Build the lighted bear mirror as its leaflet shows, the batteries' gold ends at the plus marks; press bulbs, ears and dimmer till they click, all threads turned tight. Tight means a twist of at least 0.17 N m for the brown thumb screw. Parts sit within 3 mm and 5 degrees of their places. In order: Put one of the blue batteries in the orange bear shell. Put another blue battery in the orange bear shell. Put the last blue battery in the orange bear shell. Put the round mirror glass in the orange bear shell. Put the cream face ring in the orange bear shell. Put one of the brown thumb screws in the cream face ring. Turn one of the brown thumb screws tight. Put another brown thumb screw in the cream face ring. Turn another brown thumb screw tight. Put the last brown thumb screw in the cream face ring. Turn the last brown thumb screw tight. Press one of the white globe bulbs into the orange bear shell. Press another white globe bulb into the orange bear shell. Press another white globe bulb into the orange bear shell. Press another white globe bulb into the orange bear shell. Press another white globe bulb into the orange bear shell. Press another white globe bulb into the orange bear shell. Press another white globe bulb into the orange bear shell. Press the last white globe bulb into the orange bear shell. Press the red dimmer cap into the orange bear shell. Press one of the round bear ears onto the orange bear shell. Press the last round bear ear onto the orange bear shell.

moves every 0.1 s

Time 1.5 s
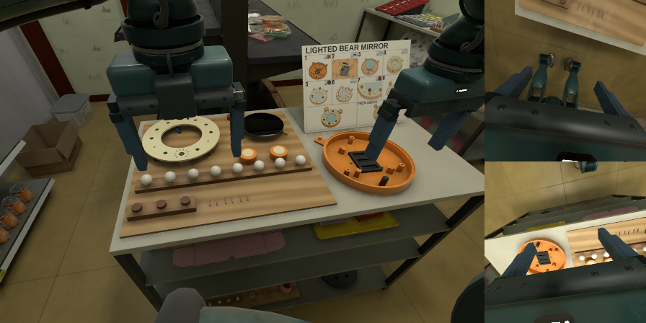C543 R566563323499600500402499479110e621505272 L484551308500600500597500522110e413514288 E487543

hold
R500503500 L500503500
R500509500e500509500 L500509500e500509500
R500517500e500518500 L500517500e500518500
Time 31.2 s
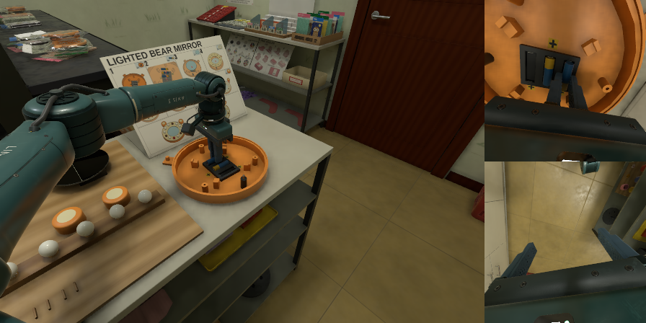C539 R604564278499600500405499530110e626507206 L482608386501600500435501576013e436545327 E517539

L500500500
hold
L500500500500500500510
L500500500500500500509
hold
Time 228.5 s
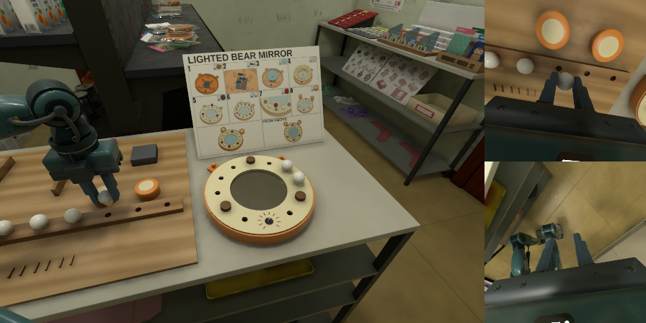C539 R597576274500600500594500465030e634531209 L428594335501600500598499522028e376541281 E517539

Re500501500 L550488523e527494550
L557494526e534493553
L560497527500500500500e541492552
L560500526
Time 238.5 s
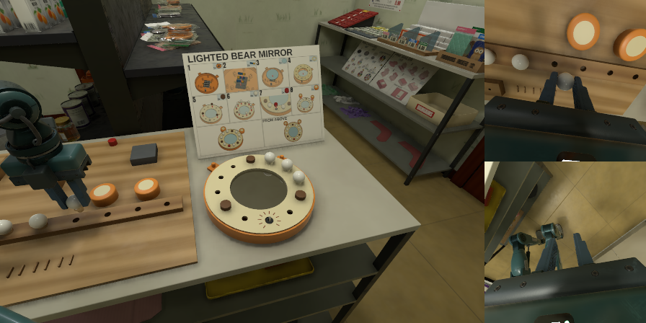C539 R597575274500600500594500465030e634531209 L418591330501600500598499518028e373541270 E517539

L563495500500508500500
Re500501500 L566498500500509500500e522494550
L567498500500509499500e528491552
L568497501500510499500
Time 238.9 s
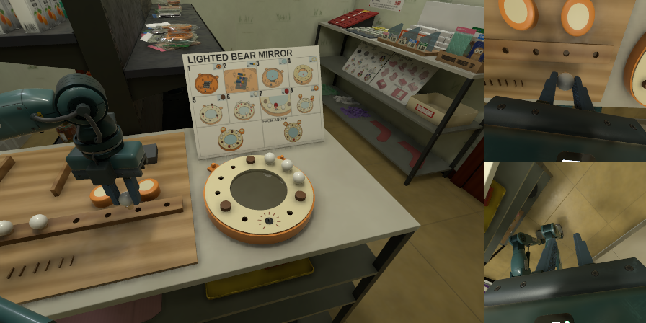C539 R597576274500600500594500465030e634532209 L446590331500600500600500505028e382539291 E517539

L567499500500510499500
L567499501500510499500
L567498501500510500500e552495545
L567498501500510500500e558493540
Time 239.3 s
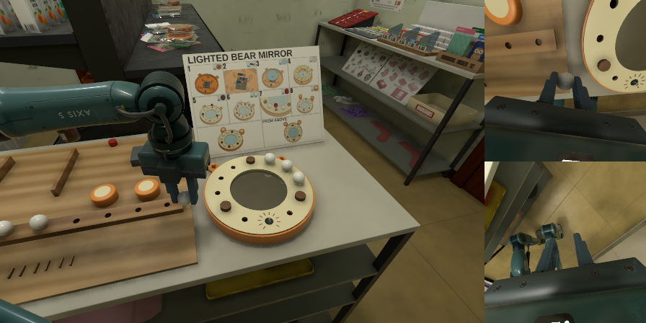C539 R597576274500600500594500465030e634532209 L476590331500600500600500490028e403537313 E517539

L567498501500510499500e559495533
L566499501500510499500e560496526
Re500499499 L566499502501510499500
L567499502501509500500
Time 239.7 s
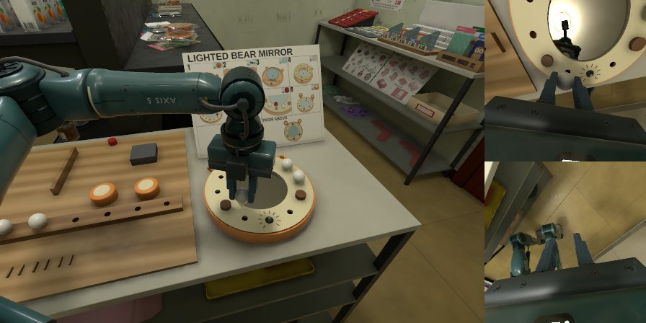C539 R597575274500600500594500465030e634532209 L505588331500600499597500475028e430534325 E517539

L563501501500508499500
L549509501500506499500
L533513501501504499500
L516510501
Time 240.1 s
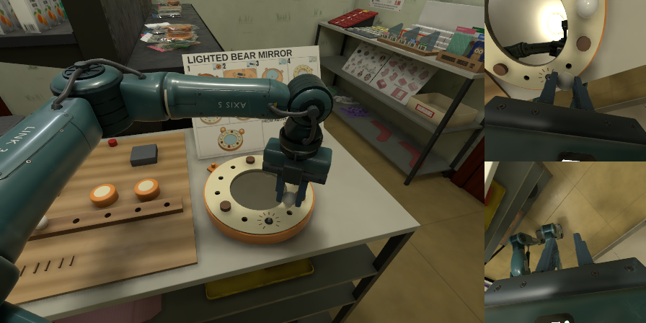C539 R597576274500600500594500465030e634532209 L526592331500600499594500467028e451536328 E517539

hold
hold
hold
L499505503
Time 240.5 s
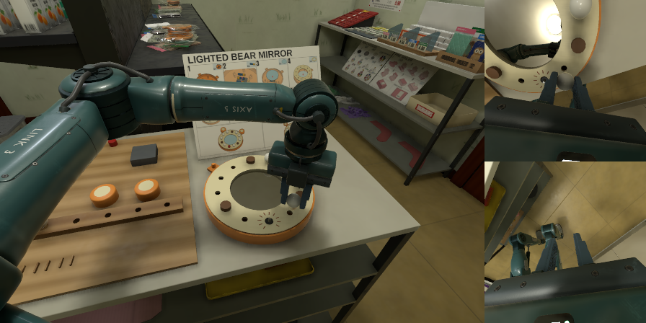C539 R597576274500600500594500465030e634532209 L527593332501600500594499466028e452537328 E517539

L498509505
L498509504
L499507501
L500506500
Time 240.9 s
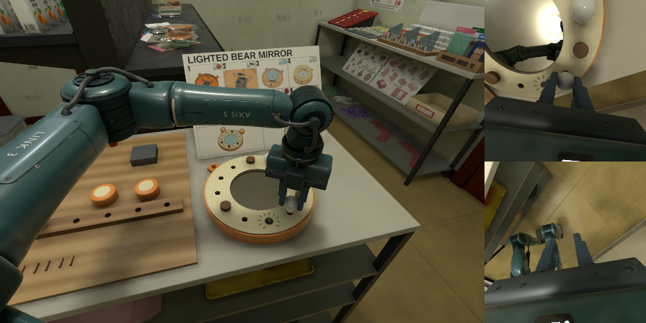C539 R597576274500600500594500465030e634532209 L527596333501600500594499466028e451538328 E517539

L500505500
L500504500
L499504500
hold
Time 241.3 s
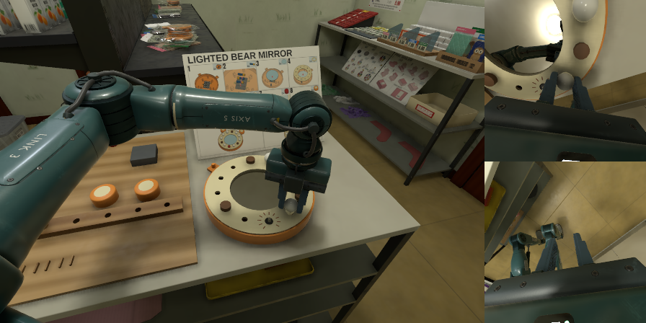C539 R597576274500600500594500465030e634532209 L527598333501600500594499466028e451539328 E517539

hold
hold
L500504501
L500508500
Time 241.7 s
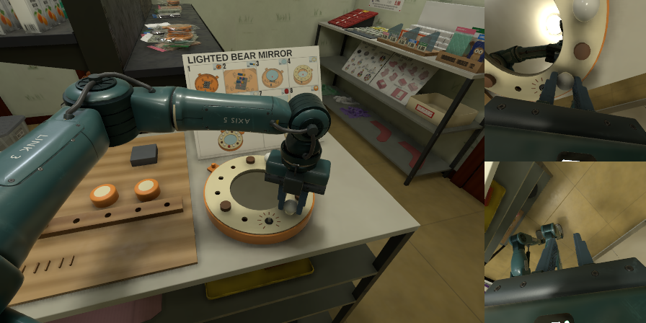C539 R597576274500600500594500465030e634532209 L527599333501600499594499466028e451540328 E517539

L500512500
L499515500
L499515500
L499513500
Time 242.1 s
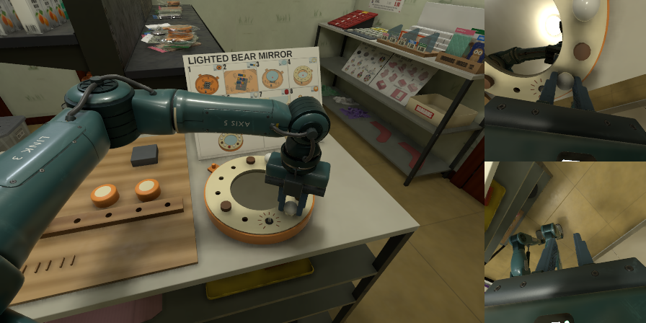C539 R597576274500600500594500465030e634532210 L527600333502600500594499466028e452541328 E517539

L499505500
L499498501
L499496501
hold
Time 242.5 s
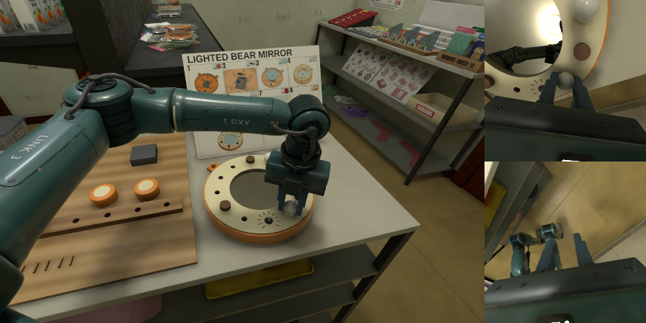C539 R597576274500600500594500465030e634532209 L527599333501600500594499466028e451540328 E517539

hold
L500497500
hold
L500500500500500500500
L500502501500500500514
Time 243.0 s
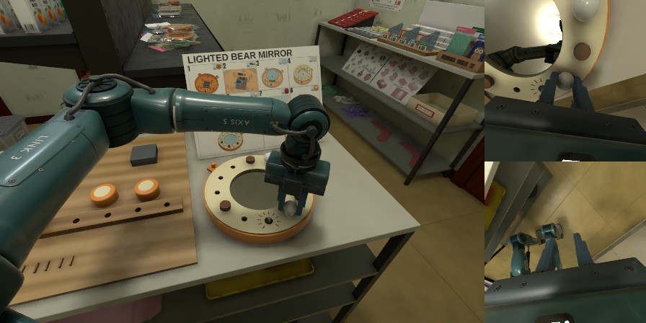C539 R597576274500600500594500465030e634532209 L527600333501600499594499466028e451540328 E517539

L500502501
hold
hold
L500499499
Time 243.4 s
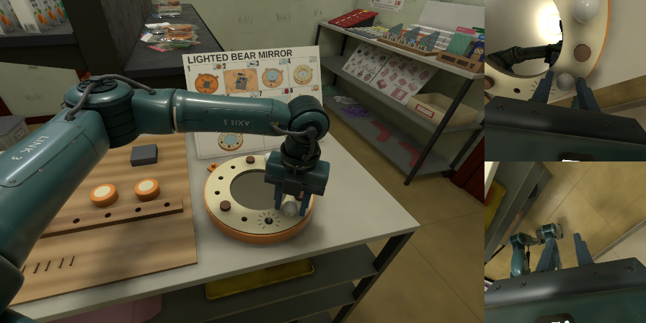C539 R597576274500600500594500465030e634532209 L527600333501600499594499466042e451541328 E517539

L500487499
L497476500
L478477499499497500500
L457485498499494500503
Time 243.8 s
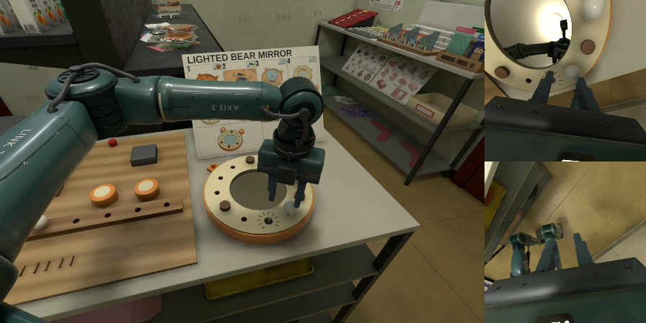C539 R597576274500600500594500465030e634532209 L520592333501600499595498469042e447537328 E517539

L442493497500491500500
L435497496500489501500
L434499496499488501500
L432500496499487500500
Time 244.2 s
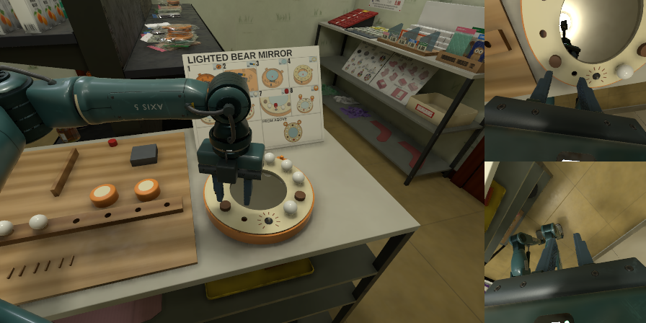C539 R597576274500600500594500465030e634532209 L493590331502600500599498485045e421537323 E517539

L432500496499487500500
L432499496500487501500
L433499496500486501500
L432500496499486501500
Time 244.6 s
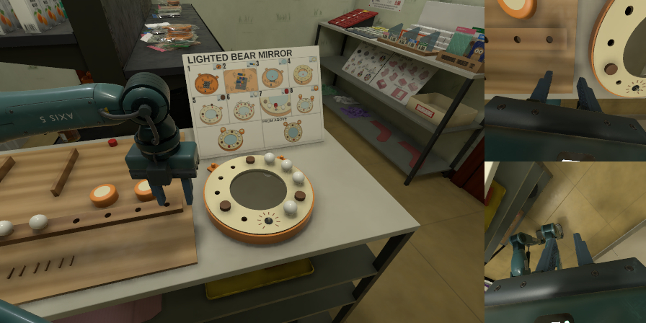C539 R597576274500600500594500465030e634532209 L464590330502600500600498505045e395538307 E517539

L432500496499486501500
L432499497500486501500
L433499497500486501500
L433500497500486501500
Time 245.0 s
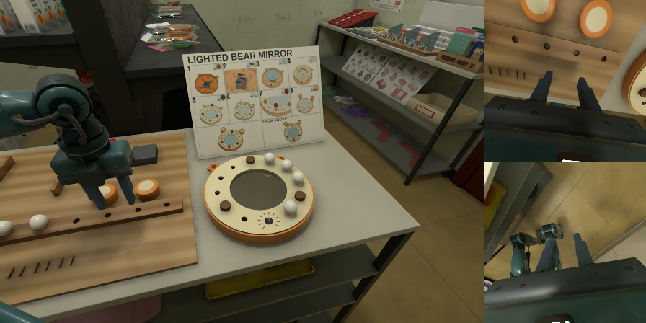C539 R597576274500600500594500465030e634532209 L435590328501600500597499526045e378540283 E517539

L432500497500487501500
Re500500501 L433499497500488501500e487506452
L433500498500488501500e491508458
L437503498500489500500
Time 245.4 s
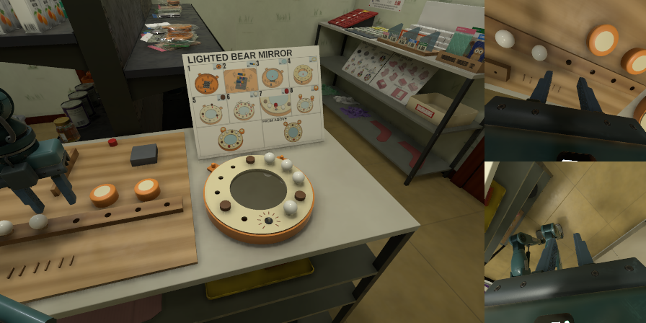C539 R597576274500600500594500465030e634532209 L406589327501600500590499543045e371542262 E517539

L452509498500492501500
L468513499500495501500
L484510500
hold
